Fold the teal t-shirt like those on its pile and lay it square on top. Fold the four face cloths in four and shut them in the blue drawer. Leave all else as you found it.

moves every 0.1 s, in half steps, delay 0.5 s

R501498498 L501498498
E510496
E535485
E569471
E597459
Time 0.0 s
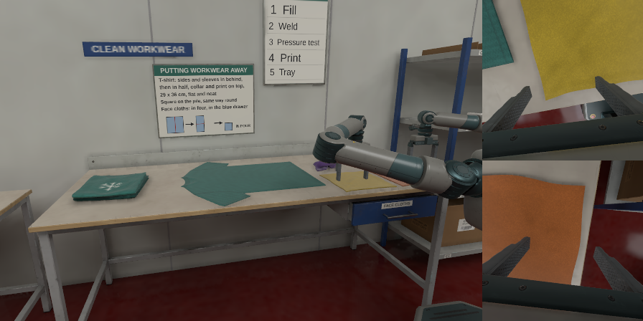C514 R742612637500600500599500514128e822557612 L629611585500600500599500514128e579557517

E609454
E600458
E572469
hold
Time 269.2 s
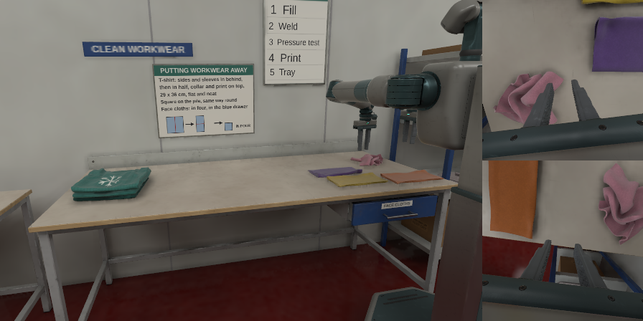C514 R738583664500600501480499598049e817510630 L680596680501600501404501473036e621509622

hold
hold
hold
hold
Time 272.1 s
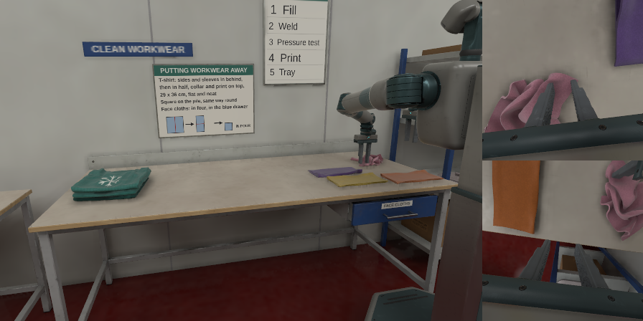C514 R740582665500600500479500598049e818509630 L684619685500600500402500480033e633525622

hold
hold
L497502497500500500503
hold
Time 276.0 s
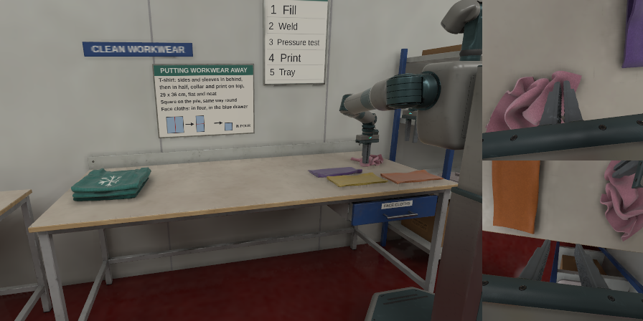C514 R740582665500600500479500598049e818509630 L687617686500600500404500471006e635525622

L490484500500460500504e500490500
L489486502500460500500
L489488502500460500503
L491490502500464500500
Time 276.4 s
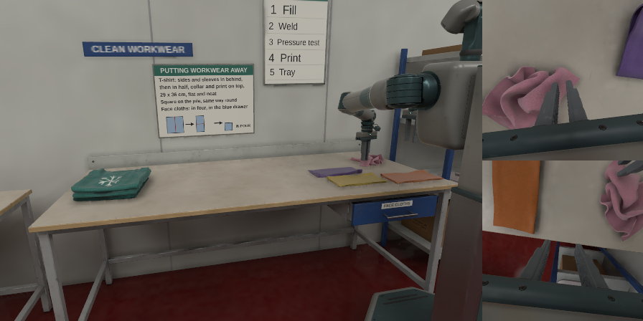C514 R740582665500600500479500598049e818509630 L686613687500600500413500451019e634522622

L492492500500468500500
L494494501500474500500
L494496499500480500500
hold
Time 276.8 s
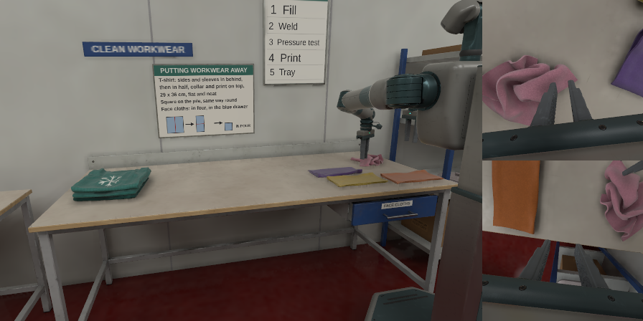C514 R740582665500600500479500598049e818510630 L684611687500600500427500432026e633521622

L498498498500496500503
hold
hold
L499498496
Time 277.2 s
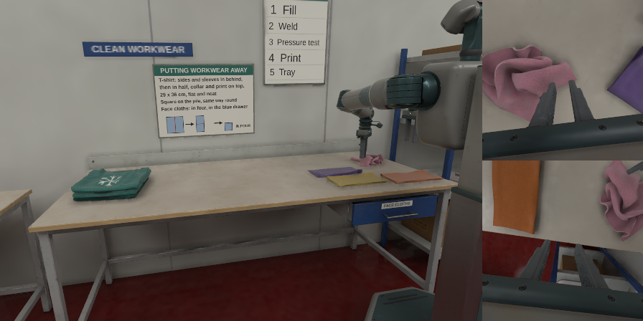C514 R740582665500600500479500598049e818510630 L683610688500600500439500421026e632520622

hold
hold
hold
L498502498500498500500
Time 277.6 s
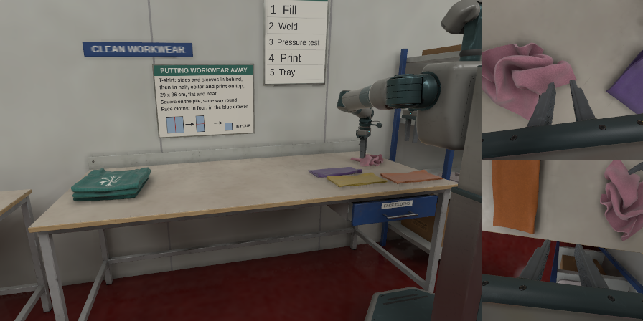C514 R740582665500600500479500598049e818510630 L683610688500600500441500419029e633520622

L497510497502494500500
L497522495502490500500
L495532495502486500500
L497540497500484498500
L497542497500484498500
L497534497500486500500e519522496
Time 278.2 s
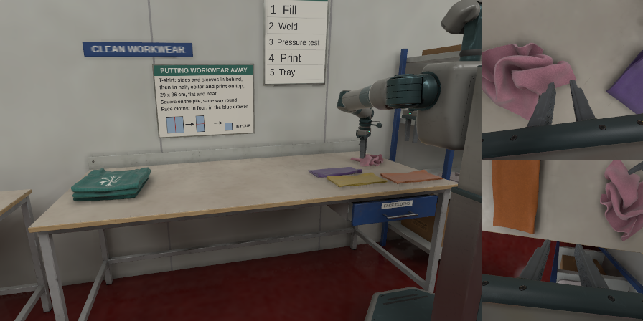C514 R740582665500600500479500598049e818510630 L683611688500600500442500419029e633521622

L497522497502490500500
L497512495
hold
hold
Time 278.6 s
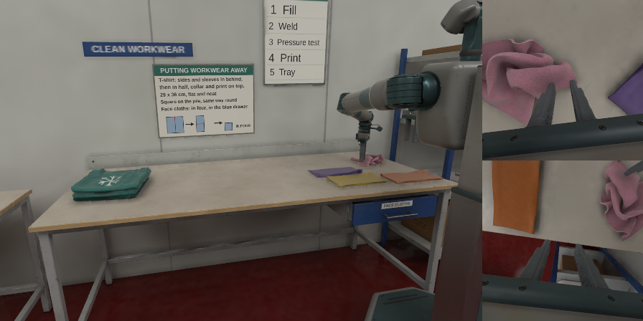C514 R740582665500600500479500598049e818510630 L683618688501600500449500414029e633525622

hold
L497506497498500502497
L497504497498500502496
L497504495
